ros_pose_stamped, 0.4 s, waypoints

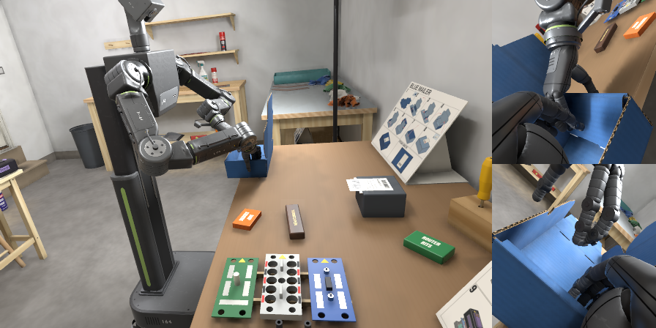R 437 -97 904, 1 15 -99, 2 99 15, 40, tips 13 15 104, 18 67 105, 3 67 105, -10 65 102, -23 65 92. L 358 -29 948, 16 -13 -98, -82 54 -21, 79, tips 13 7 104, 18 -85 105, 3 -85 105, -10 -86 103, -23 -83 89. Base. Camera 619 -1187 1360, -16 91 -38, 99 14 -10
right_pose: {position: {x: 0.4371, y: -0.0972, z: 0.9038}, orientation: {x: 0.009, y: 0.997, z: 0.074, w: 0.002}}
right_gripper: {position: 0.0398}
right_thumb: {thumb_x: 0.0126, thumb_y: 0.0146, thumb_z: 0.1040}
right_index: {index_x: 0.0176, index_y: 0.0667, index_z: 0.1052}
right_middle: {middle_x: 0.0033, middle_y: 0.0672, middle_z: 0.1046}
right_ring: {ring_x: -0.0101, ring_y: 0.0651, ring_z: 0.1021}
right_little: {little_x: -0.0230, little_y: 0.0652, little_z: 0.0920}
left_pose: {position: {x: 0.3579, y: -0.0288, z: 0.9478}, orientation: {x: -0.472, y: 0.875, z: -0.095, w: 0.041}}
left_gripper: {position: 0.0789}
left_thumb: {thumb_x: 0.0127, thumb_y: 0.0065, thumb_z: 0.1044}
left_index: {index_x: 0.0179, index_y: -0.0853, index_z: 0.1054}
left_middle: {middle_x: 0.0032, middle_y: -0.0847, middle_z: 0.1054}
left_ring: {ring_x: -0.0103, ring_y: -0.0859, ring_z: 0.1025}
left_little: {little_x: -0.0228, little_y: -0.0826, little_z: 0.0885}
base: {forward: 0.0000, left: 0.0000, turn_left: 0.000}

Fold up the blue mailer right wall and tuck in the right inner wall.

right_pose: {position: {x: 0.4374, y: -0.1019, z: 0.8908}, orientation: {x: -0.009, y: 1.000, z: 0.010, w: 0.001}}
right_gripper: {position: 0.0253}
right_thumb: {thumb_x: 0.0137, thumb_y: 0.0235, thumb_z: 0.1032}
right_index: {index_x: 0.0176, index_y: 0.0601, index_z: 0.1042}
right_middle: {middle_x: 0.0033, middle_y: 0.0611, middle_z: 0.1046}
right_ring: {ring_x: -0.0100, ring_y: 0.0631, ring_z: 0.1021}
right_little: {little_x: -0.0228, little_y: 0.0605, little_z: 0.0919}
left_pose: {position: {x: 0.3663, y: 0.0228, z: 0.9516}, orientation: {x: -0.525, y: 0.850, z: 0.041, w: -0.026}}
left_gripper: {position: 0.0806}
left_thumb: {thumb_x: 0.0128, thumb_y: 0.0098, thumb_z: 0.1038}
left_index: {index_x: 0.0180, index_y: -0.0887, index_z: 0.1047}
left_middle: {middle_x: 0.0036, middle_y: -0.0889, middle_z: 0.1052}
left_ring: {ring_x: -0.0104, ring_y: -0.0893, ring_z: 0.1025}
left_little: {little_x: -0.0234, little_y: -0.0876, little_z: 0.0856}
base: {forward: 0.0000, left: 0.0002, turn_left: 0.000}
